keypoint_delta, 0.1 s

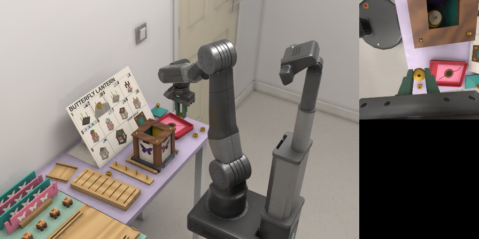R 14 1185 1662, 0 100 1, -82 0 57, 22. Base. Camera 1378, 0 59 81, 100 -1 0

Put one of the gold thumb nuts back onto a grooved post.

R468482458485501519514501476 B500500500
